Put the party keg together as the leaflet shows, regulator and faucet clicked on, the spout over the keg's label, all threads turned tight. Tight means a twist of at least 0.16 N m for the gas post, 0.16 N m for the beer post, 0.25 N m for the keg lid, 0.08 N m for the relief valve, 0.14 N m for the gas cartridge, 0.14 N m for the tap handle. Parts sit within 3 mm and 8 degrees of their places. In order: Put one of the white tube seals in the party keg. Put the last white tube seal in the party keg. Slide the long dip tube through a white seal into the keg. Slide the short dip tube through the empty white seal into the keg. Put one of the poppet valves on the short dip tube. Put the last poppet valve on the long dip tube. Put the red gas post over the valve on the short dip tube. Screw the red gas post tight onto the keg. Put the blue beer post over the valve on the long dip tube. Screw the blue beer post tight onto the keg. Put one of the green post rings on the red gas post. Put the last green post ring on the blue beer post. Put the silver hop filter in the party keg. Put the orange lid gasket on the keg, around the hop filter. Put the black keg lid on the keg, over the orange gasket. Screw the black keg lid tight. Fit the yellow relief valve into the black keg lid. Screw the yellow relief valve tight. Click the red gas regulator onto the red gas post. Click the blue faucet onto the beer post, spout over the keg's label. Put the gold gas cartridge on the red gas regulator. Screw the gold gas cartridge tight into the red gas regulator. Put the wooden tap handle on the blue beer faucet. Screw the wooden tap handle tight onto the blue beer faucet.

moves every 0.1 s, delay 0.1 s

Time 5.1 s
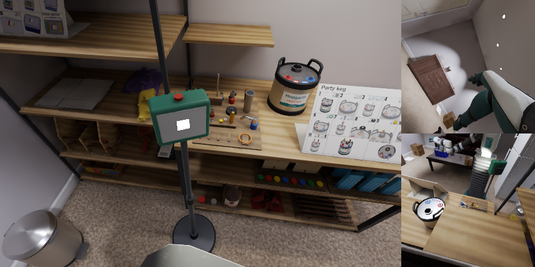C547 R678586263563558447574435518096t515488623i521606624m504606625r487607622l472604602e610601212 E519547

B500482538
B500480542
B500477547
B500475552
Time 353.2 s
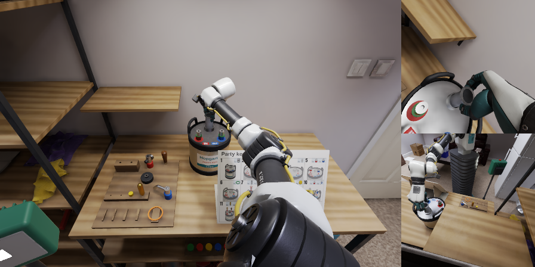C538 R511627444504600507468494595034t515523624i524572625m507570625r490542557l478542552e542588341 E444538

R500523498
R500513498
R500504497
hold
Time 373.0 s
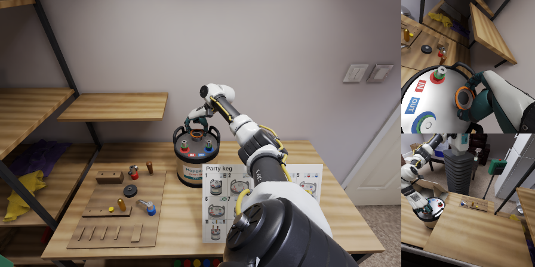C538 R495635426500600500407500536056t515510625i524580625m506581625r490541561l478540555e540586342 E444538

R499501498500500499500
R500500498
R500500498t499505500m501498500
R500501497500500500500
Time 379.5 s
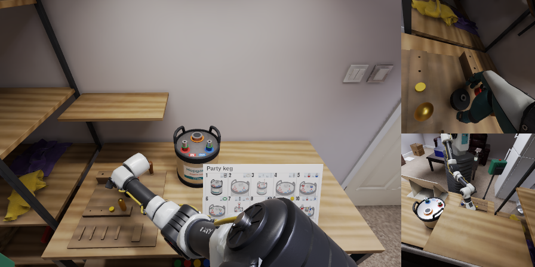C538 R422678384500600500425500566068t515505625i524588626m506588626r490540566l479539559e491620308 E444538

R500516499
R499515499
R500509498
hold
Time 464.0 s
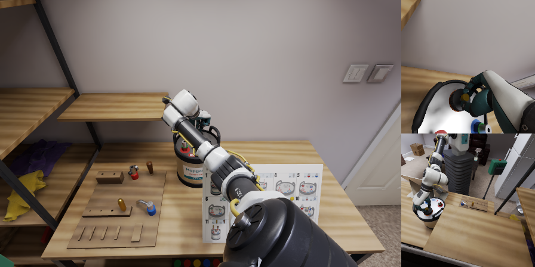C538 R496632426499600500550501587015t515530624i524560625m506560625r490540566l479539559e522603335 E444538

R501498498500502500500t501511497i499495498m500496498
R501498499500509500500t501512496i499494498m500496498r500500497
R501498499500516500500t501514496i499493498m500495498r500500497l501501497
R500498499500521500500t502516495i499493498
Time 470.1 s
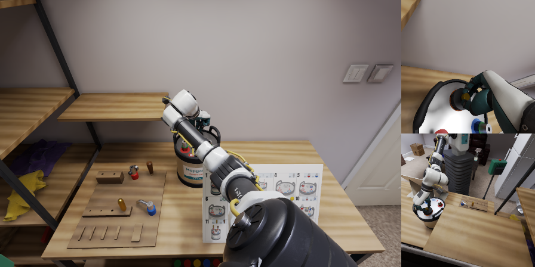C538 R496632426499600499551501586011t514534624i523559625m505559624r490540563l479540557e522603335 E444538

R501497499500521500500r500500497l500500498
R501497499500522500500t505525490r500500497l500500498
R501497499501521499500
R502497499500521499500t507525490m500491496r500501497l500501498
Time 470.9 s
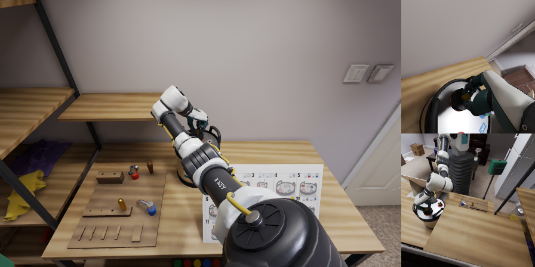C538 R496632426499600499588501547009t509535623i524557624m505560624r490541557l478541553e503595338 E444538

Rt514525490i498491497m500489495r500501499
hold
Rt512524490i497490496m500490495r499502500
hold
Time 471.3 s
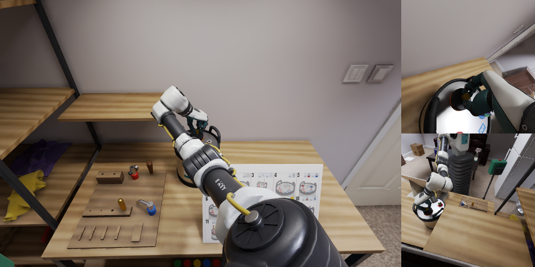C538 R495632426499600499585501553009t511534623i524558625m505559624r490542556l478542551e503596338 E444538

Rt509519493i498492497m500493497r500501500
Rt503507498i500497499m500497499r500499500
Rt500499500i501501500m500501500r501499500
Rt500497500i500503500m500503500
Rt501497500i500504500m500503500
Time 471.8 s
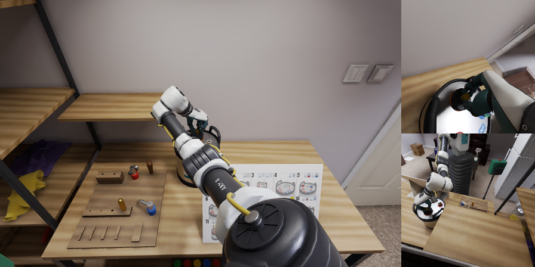C538 R496632426499600499585501553011t510533624i525558625m505560624r490542556l478542551e503595338 E444538

hold
Rm500499500
Rm500499500
hold
hold
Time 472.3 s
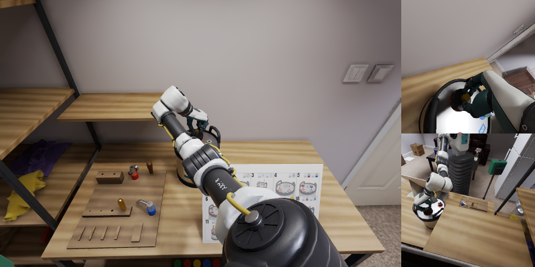C538 R496632426499600499585501552017t511530624i525562625m505562624r491542556l478542551e503595337 E444538

Rt501500500r500499501l500499501
Rt502500501i499501501m501501501r499498504
R500498497t503500501m501502501r499499504l501498505
Rr500499507l501499504
Rt502500500i500501500
R500497498r500500504l500500504
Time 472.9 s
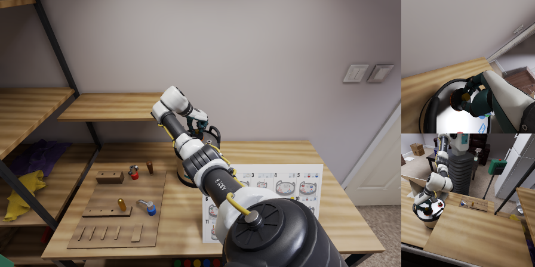C538 R495632426499600499585501552018t514530624i524563626m506563625r490541561l479540555e503596337 E444538

Rl500499504
Rr500500502l500499503
R500492498t500496500i500504500m500504500
R500482498500499500500
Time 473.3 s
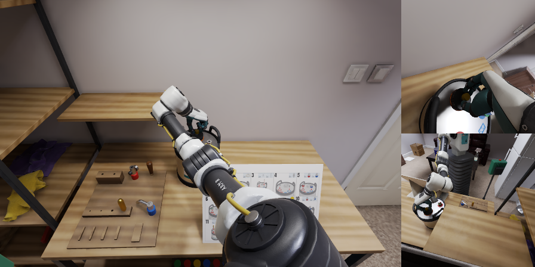C538 R495632426499600499585501552019t515530624i524564626m506563625r490541565l479539559e503596337 E444538

R497474496500496500500t500493500i500507500m500507500
R492473490500490500500
R484479483500484500500
R477486478500481500500
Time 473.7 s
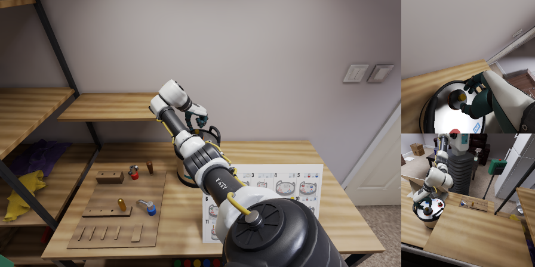C538 R494625425499600499582501557031t515524624i524570626m506570625r490540566l479539559e504596338 E444538

R472492476500480500500
R469497474500480500500
R467499474500480500500
R466501474500481500500
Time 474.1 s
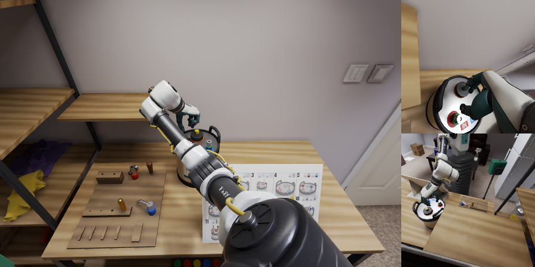C538 R482622415500600499562501578033t515523624i524571626m506571625r490540566l479539559e507605332 E444538

R466501475500481501500
R467503476500481501500
R467503477500480500500
R468504478500480500500
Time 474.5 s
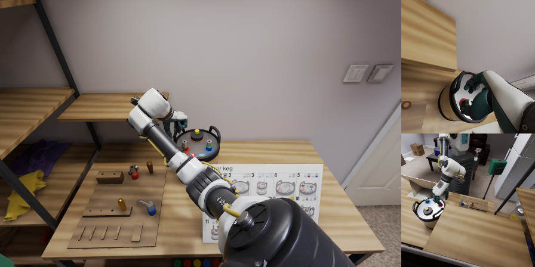C538 R471623407500600499543501590034t515523624i524571626m506571625r490540566l479539559e505609328 E444538

R470503481500481500500
R473502483500482500500
R479501487500484500500
R487501491500487501500
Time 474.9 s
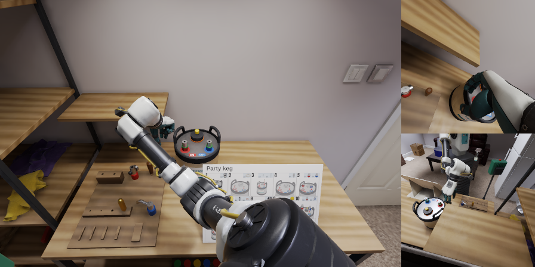C538 R459625400501600499519501598034t515523624i524571626m506571625r490540566l479539559e502614323 E444538

R494499496500491501500
hold
hold
R500498498
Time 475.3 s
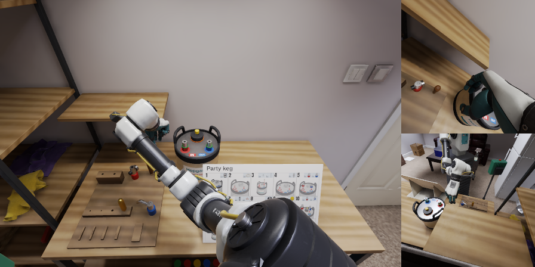C538 R456625398500600499506501600034t515523624i524571626m506571625r490540566l479539559e502615322 E444538

R500498498
R500499498
R501503499e501504502
R501512499e501512502
R501522498e501521501
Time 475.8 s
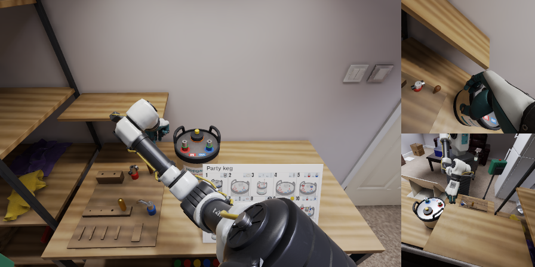C538 R456626398500600499506501600034t515523624i524571626m506571625r490540566l479539559e502614322 E444538

R500527498e502526501
R500526499500500500500e501526501
R500523499e501525502
R500519499e501523503
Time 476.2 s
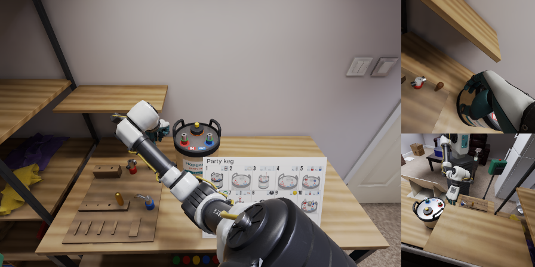C538 R457628398500600499506501600034t515523624i524571626m506571625r490540566l479539559e504614321 E444538

R500515498e500522504
Re500516505
hold
hold
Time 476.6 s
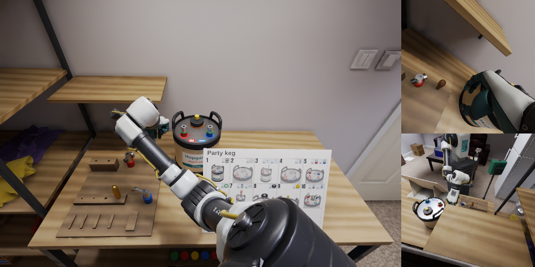C539 R458625397500600499506501600034t515523624i524571626m506571625r490540566l479539559e505614321 E444538

hold
hold
hold
R498502499500495499500
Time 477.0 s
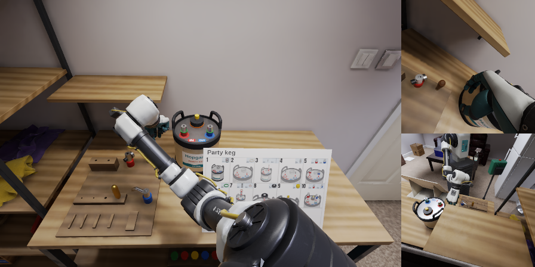C539 R458624397500600499506501600034t515523624i524571626m506571625r490540566l479539559e505615321 E444538

R495505500500489499500
R490510501500484498500
R484514502501481498500
R480517502501479498500
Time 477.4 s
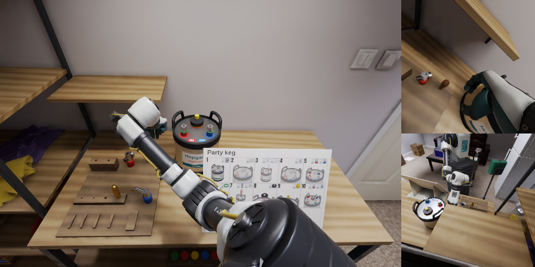C539 R455628398503600499488501599034t515523624i524571626m506571625r490540566l479539559e505615321 E444538

R478517502501478498500
R479516503501478498500
R479514503501479499500
R479512502501479499500
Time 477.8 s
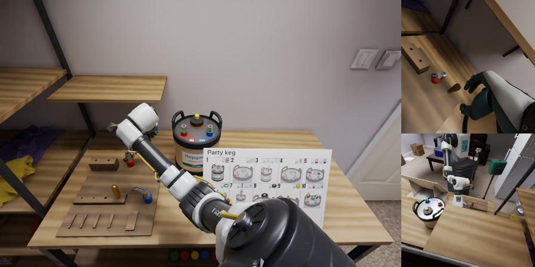C539 R448634399506600501463501593034t515523624i524571626m506571625r490540566l479539559e504615320 E444538

R478510501501479499500
R479509501501478499500
R480508502502479499500
R481507502502479499500
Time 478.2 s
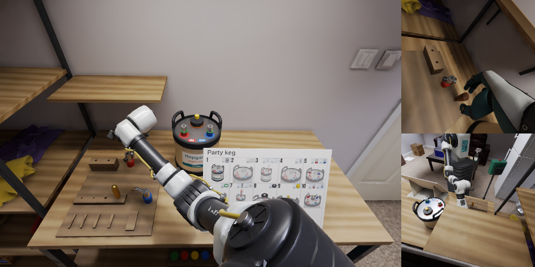C539 R439639400507600504438501579034t515523624i524571626m506571625r490540566l479539559e500614320 E444538

R481505501502479499500
R482503501502478499500
R482503501502478500500
R483503501501478500500
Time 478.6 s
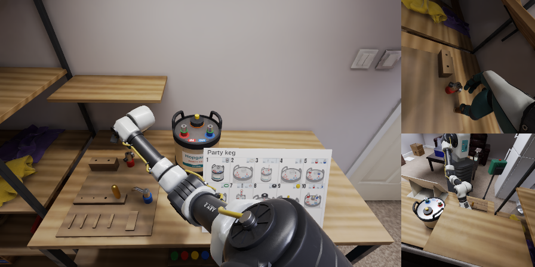C539 R431642402506599509417501555034t515523624i524571626m506571625r490540566l479539559e495610323 E444538

R484502501501479500500
R486502501502479500500
R487503501502479500500
R490506500502480500500
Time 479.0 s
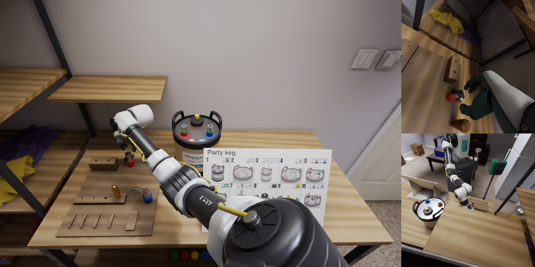C539 R425644403504599512404500530034t515523624i524571626m506571625r490540566l479539559e491603326 E444538

R493507500502482500500
R496510500501487500500
R498509500501493500500
R500506499501497500500
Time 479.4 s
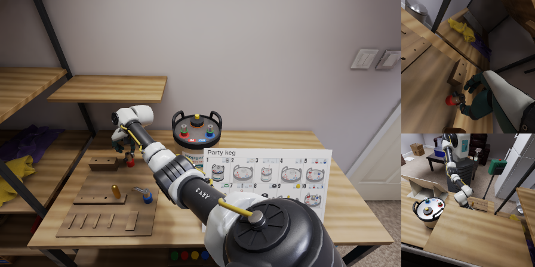C539 R423647403502599513401500512034t515523624i524571626m506571625r490540566l479539559e488599328 E444538

hold
hold
R501498499500500500500
hold
hold
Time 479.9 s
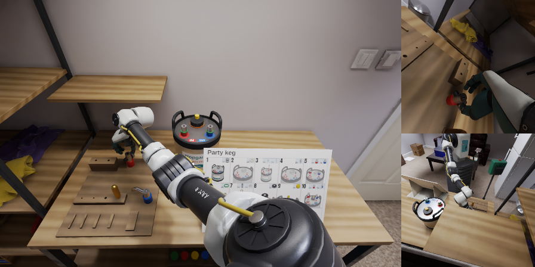C539 R423649403502599514401500511034t515523624i524571626m506571625r490540566l479539559e487598328 E444538

R500498498
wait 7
R500506498
R500512498t500506500i500493500m500494500
R500511498i500489500m500489500
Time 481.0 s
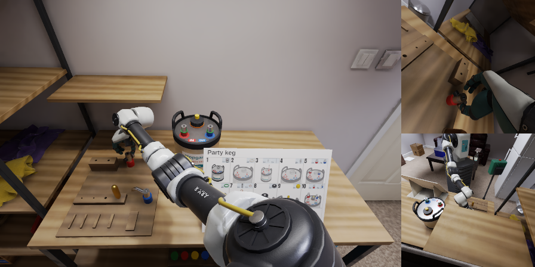C539 R423650404502599514401500511034t515523624i524571626m506571625r490540566l479539559e487597328 E444538

Ri500494500m500493500
Rt500505500i500494500m500495500
Rt501500500i500498500m500499500
Rt501504499i499496499m500497499r500500499
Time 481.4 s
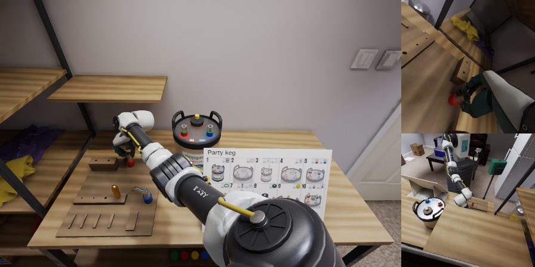C539 R423653403502599514401500511019t515528625i524563626m506563626r490540566l479539559e486597328 E444538

Rt501509497i499495498m500495498r500500497l501501498
Rt501513496i499494497m500494497
Ri499494498r500500497l501501497
Rt501512497i499493498m499494498r500500497
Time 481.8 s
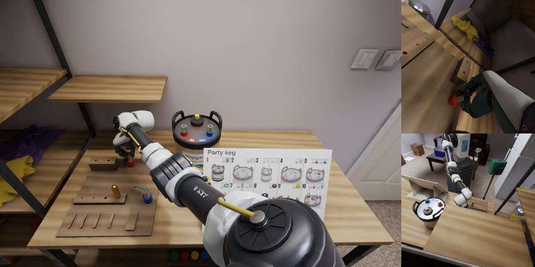C539 R423653403502599514401500511017t515529624i524561625m507561625r491540564l479539558e486597328 E444538

Rl500500498
Rr499500497l500500498
Rl500500498
Rr500500497l500501498
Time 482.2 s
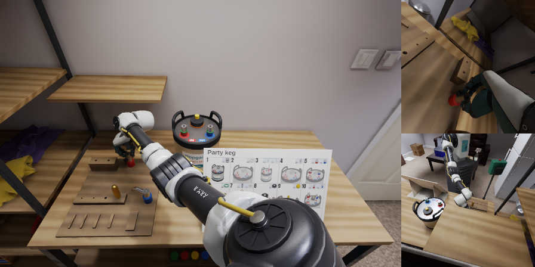C539 R423653403502599514401500511016t515529624i524561625m506561625r490540560l479540555e486597328 E444538

R501493498
R501485497500501500500r500501497l500501498
R503477495500505500500
R508474491500510500500
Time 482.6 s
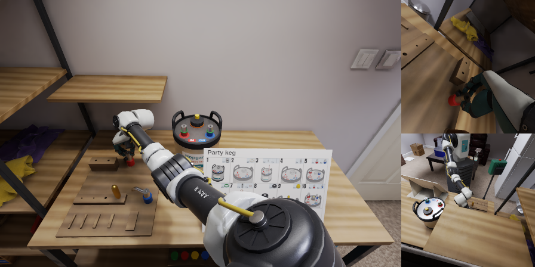C539 R423649403502599514401500513016t515529624i524561625m506561625r490541557l478541552e488599327 E444538

R514476488500515500500r500501499l500501499
R518478487500517500500
R520480488500519500500
R521481490500519500500r499502499
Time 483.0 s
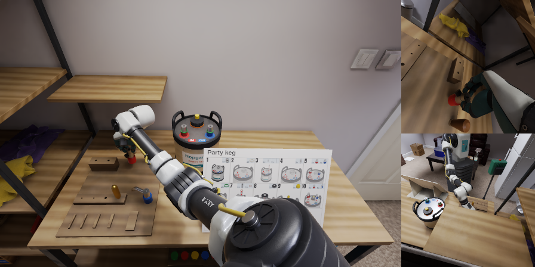C539 R428642400504599513405500530016t515529624i524561625m506561625r490542556l478542551e494607325 E444538

R520482492500519500500
R519481494500519500500
R518480496500519500500
R518479498500519500500
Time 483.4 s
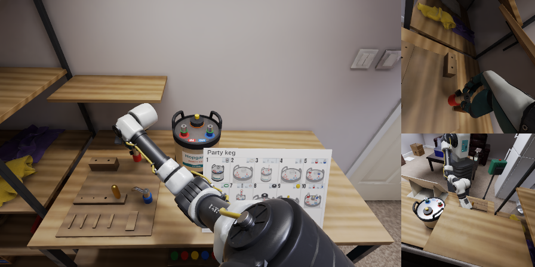C539 R436636397507599512416500554016t515529624i524561625m506561625r490543556l478542551e501613322 E444538

R516480500500519499500
R514481501500518499500
R509483501500515500500
R506488500500512500500
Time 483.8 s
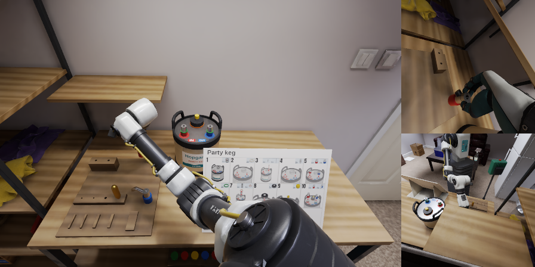C539 R442629398510599510431500572016t515529624i524561625m506561625r489543556l478542551e502614321 E444538

R503493500500508500500
R501496499
hold
hold
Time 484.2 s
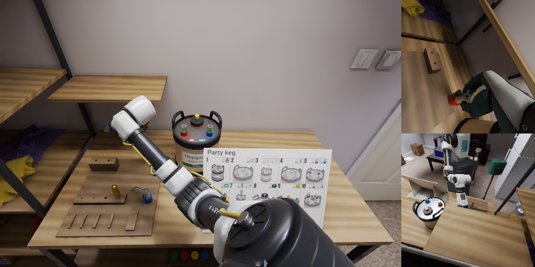C539 R443627398511599509438500579016t515529624i524561625m506561625r489543556l478542551e501613321 E444538

B500501500
B501510500
B503525500
B504540500
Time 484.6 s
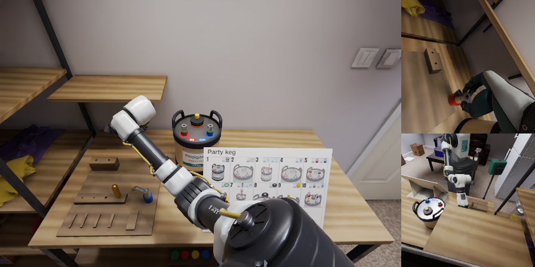C539 R442628397511599508438500578016t515530624i524561625m506560625r489543556l478542551e500613320 E444538

B505546501
B504545501
B503533500
B502515500
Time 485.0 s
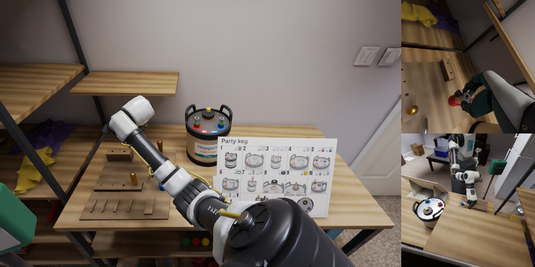C538 R443626398511599509438500578016t515530624i524561625m506561625r489543556l478542551e503613324 E444538

hold
hold
hold
hold
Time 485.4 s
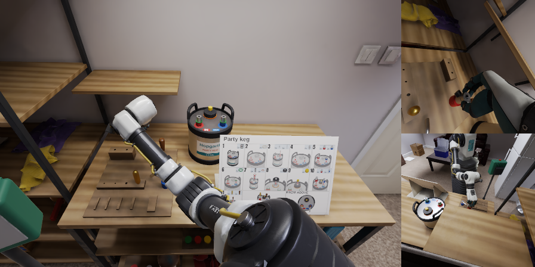C539 R443628398511599508438500578016t515530624i524561625m506561625r489543556l478542551e501613321 E444538

hold
hold
Rt500512497i498493498m501495498
hold
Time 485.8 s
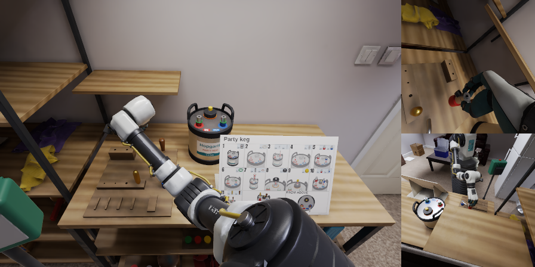C539 R443627398511599509438500578016t515530624i524561625m506561625r489543556l478542551e501613322 E444538

hold
hold
R501497499500505500500
R503496500500510500500
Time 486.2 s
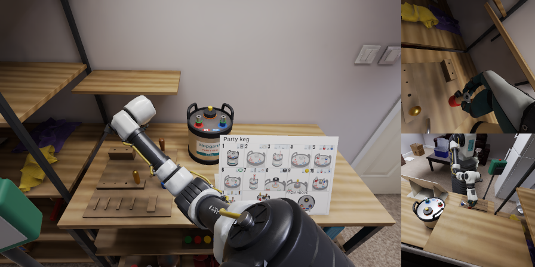C539 R443627398511599509438500579016t514529624i524560625m507561625r489543556l478542551e501613321 E444538

R508494504500516500500
R513492508500519500500
R518490512501520500500
R521489513501521500500
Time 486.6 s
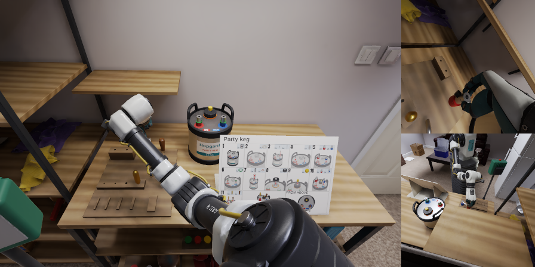C539 R446626400512599506456500590016t514529624i524560625m507561625r489543556l478542551e499612321 E444538

R523488513500521499500
R523486513500520499500
R524484513500520500500
R525483513500521500500
